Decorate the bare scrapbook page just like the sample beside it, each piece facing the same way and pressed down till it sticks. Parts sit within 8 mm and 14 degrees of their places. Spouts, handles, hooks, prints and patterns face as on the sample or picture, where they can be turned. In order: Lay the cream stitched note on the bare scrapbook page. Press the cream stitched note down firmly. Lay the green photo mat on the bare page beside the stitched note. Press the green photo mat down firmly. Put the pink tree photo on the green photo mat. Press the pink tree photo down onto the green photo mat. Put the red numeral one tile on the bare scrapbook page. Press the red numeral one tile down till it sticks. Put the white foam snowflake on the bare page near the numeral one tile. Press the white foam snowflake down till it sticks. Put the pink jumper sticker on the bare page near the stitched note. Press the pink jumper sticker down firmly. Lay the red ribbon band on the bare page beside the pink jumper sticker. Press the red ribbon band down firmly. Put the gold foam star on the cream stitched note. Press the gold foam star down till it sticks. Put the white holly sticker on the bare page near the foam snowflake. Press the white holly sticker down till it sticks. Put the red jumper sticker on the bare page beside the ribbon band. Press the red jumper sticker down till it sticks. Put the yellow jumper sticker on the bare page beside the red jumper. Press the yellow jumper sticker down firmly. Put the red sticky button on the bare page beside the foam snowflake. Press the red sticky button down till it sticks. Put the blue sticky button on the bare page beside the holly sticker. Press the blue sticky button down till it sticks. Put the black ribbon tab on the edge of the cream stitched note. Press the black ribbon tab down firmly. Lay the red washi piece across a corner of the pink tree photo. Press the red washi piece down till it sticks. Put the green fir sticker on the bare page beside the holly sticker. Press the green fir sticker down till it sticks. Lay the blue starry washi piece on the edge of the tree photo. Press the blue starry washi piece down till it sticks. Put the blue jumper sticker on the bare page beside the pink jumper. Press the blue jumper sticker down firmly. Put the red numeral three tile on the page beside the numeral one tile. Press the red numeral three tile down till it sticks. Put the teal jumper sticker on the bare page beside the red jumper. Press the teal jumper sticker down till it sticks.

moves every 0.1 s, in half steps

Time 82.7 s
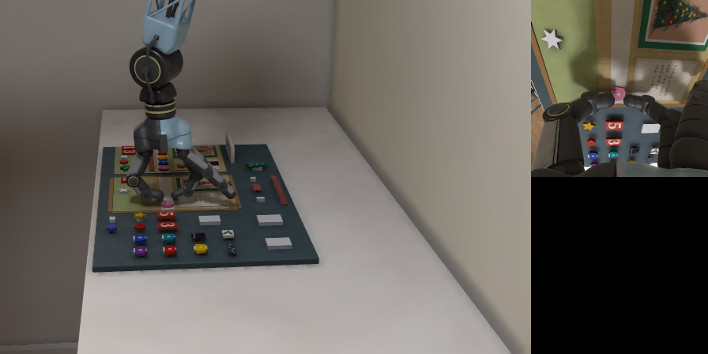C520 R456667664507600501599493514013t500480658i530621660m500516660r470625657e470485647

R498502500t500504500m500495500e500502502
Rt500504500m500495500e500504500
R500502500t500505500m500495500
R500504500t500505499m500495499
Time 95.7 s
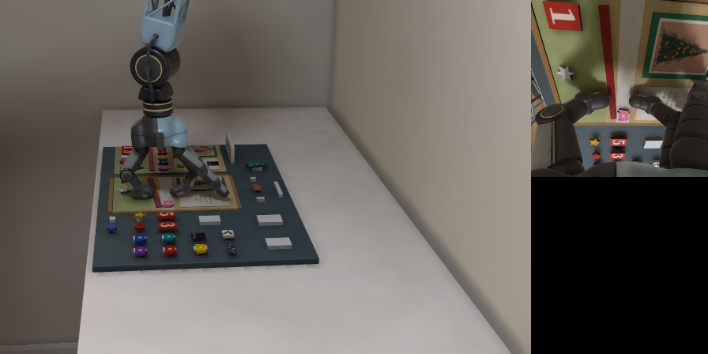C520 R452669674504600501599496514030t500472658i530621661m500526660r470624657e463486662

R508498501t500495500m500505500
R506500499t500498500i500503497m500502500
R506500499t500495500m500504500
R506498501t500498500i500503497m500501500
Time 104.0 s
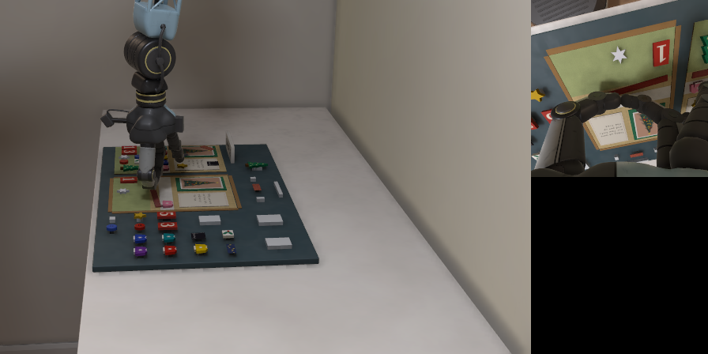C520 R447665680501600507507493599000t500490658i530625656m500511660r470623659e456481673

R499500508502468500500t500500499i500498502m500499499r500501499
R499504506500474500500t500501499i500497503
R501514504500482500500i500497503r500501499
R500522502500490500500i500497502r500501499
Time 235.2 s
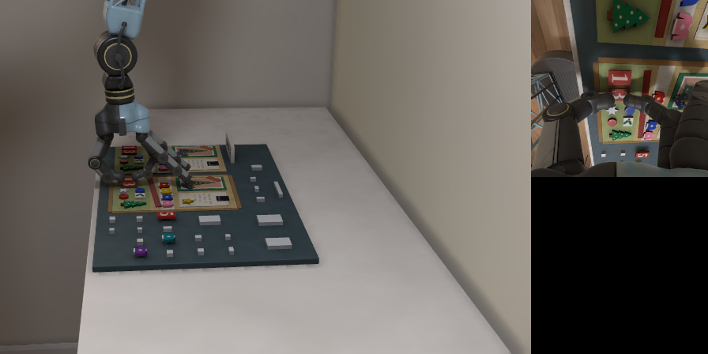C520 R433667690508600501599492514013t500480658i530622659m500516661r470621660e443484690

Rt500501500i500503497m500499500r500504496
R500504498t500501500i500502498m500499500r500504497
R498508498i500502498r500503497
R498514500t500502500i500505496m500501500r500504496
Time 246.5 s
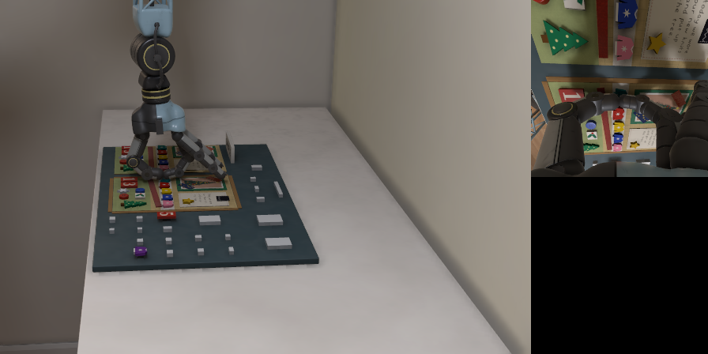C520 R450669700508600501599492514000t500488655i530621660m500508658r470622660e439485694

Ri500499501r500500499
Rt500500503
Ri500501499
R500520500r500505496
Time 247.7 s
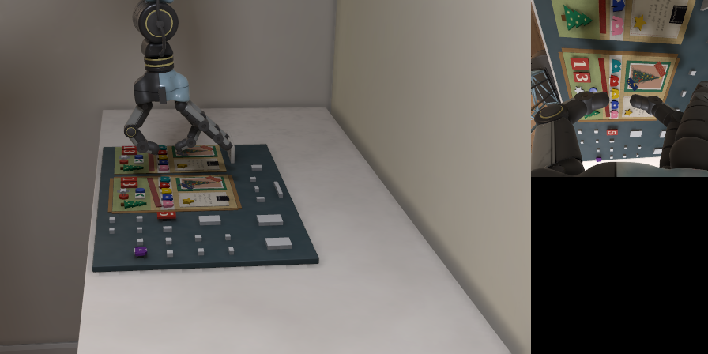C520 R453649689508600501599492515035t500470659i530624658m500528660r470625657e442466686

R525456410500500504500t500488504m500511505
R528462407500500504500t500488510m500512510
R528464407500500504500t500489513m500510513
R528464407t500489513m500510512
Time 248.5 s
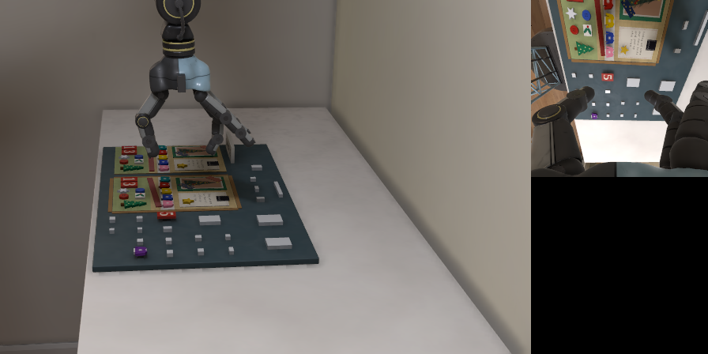C520 R464634651503600501599497514088t500444676i530624658m500555678r470625657e458449648

R527464409500500504500t500488500m500511500
R525464408m500507500
R527466411500500502500
R524470420500500502500
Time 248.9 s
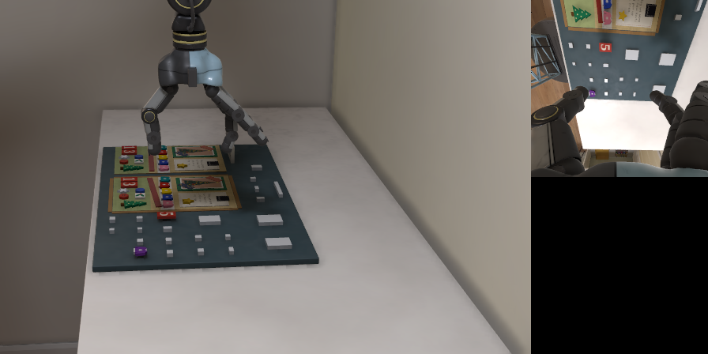C520 R471625629501600501599499515108t500433676i530624658m500565678r470625657e460442628

R517478442
R511486461498500502500
R506492481
hold
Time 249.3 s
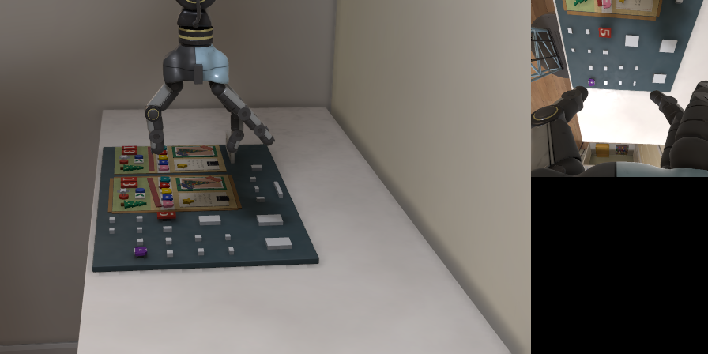C520 R473622622500600500599500515109t500433676i530624658m500565678r470625657e460438620

hold
hold
hold
hold
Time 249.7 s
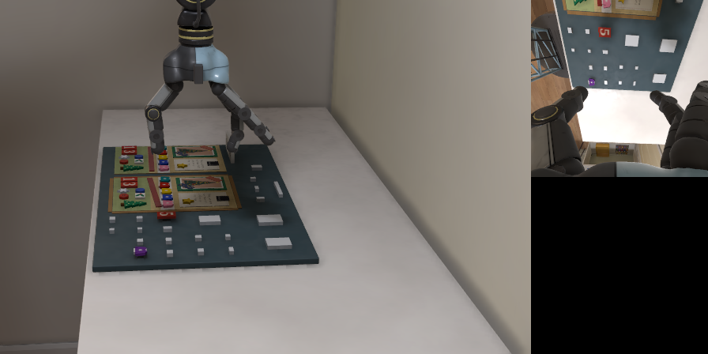C520 R473622622500600500599500515109t500432676i530624658m500565678r470625657e460438621

hold
hold
hold
hold
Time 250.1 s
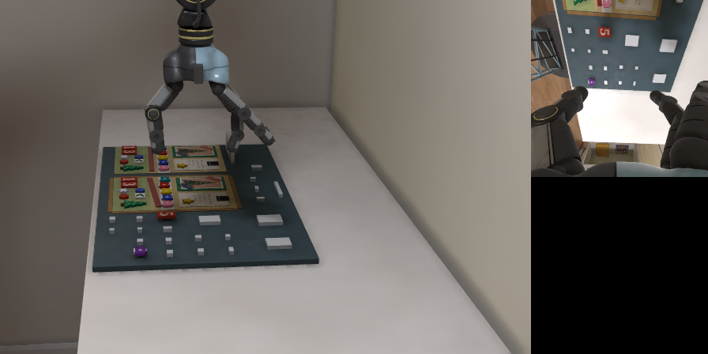C520 R473622622500600500599500515109t500432676i530624658m500565678r470625657e460438621

hold
hold
hold
hold
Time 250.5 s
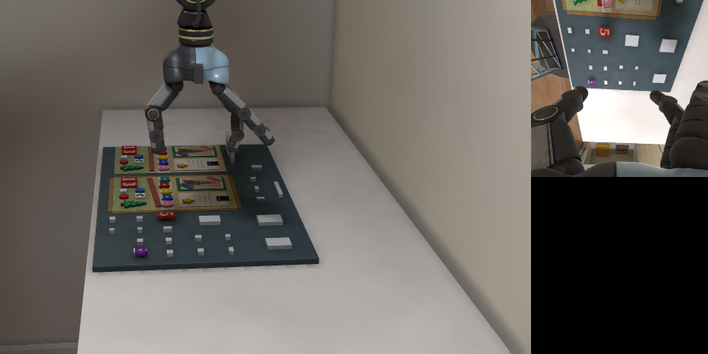C520 R473622622500600500599500515109t500432676i530624658m500565678r470625657e460438621

done
